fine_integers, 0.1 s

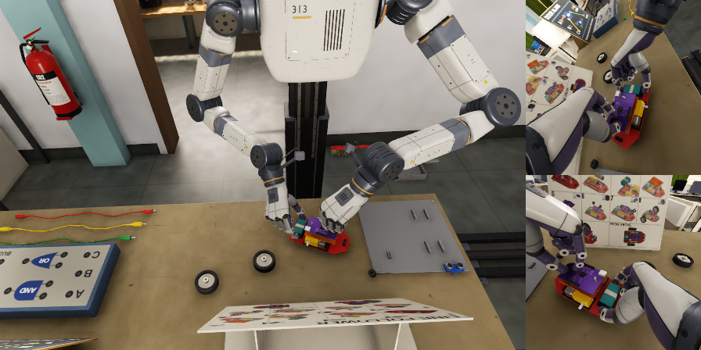R 381 -60 25, 17 51 -84, 96 -27 3, 33, tips 21 15 124, 16 82 125, 6 44 73, -10 40 65, -22 40 58. L 413 29 69, -1 3 -100, -38 92 3, 0, tips 16 -38 123, 16 -61 126, 6 -45 70, -10 -41 62, -22 -40 56. Base. Camera 932 -107 771, -72 -5 -70, -1 100 -7
38080,-6033,2453,-21825,-16658,-6608,3286,2073,1498,12391,1595,8201,12487,608,4367,7324,-963,4001,6515,-2164,3972,5846,41285,2918,6943,-6148,30805,426,0,1595,-3845,12291,1621,-6084,12565,641,-4471,7007,-979,-4128,6220,-2152,-4049,5607,0,0,0

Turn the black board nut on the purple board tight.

37848,-6065,1474,-21846,-16655,-6290,3168,1510,1537,12395,1536,7898,12504,611,4369,7247,-964,4004,6530,-2148,3972,5850,41382,3113,6849,-6166,30812,464,0,1326,-4334,12187,1776,-5136,12286,638,-4470,7017,-986,-4123,6145,-2126,-4052,5614,-1,17,0
